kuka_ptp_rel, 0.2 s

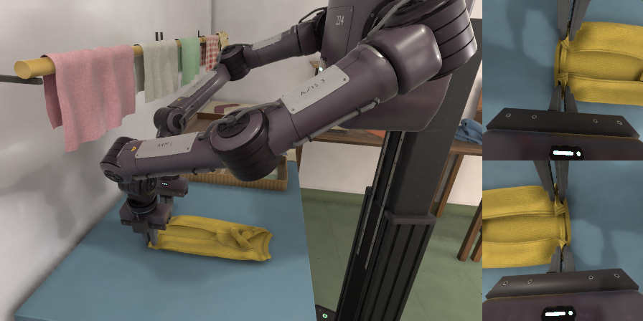R joints 68 23 -106 68 -49 -2 54, 521 -83 17, 5 22 -97, 98 -18 1, 3. L joints 55 7 -71 41 -67 -19 11, 540 23 17, -4 -23 -97, -98 18 0, 5. Torso joints 825. Base. Camera 362 688 547, -6 -91 -40, -100 4 6

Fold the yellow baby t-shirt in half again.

R: PTP_REL {A1 0.26, A2 0.91, A3 0.19, A4 1.80, A5 0.37, A6 -1.16, A7 0.39}
R: GRIP(0.5)
L: PTP_REL {A1 -0.79, A2 2.06, A3 0.16, A4 4.42, A5 0.39, A6 -1.45, A7 1.47}
L: GRIP(6.9)
